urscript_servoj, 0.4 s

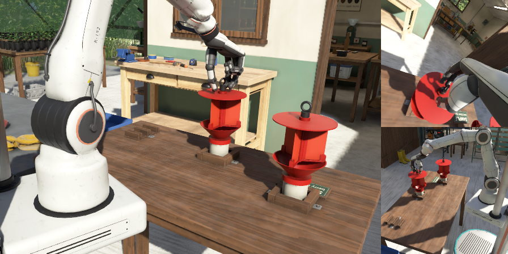R joints -21 13 97 -34 40 25, 690 205 1144, 5 -1 -100, 100 1 5, 44, tips 21 34 176, 34 99 178, 9 100 178, -14 57 93, -30 55 85. Torso joints 577. Base. Camera -193 -709 1392, 60 74 -31, 78 -62 4
servoj([-0.3642, 0.2294, 1.6906, -0.5974, 0.6997, 0.4417])
rq_move(172)
set_thumb([0.021, 0.034, 0.176])
set_index([0.034, 0.099, 0.178])
set_middle([0.009, 0.100, 0.178])
set_ring([-0.014, 0.057, 0.093])
set_little([-0.030, 0.055, 0.085])
set_torso([0.577])
set_base([0.000, 0.000, 0.0000])

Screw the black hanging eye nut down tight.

servoj([-0.2662, 0.2219, 1.6995, -0.0806, 0.6065, -0.2619])
rq_move(171)
set_base([0.000, 0.000, -0.0001])
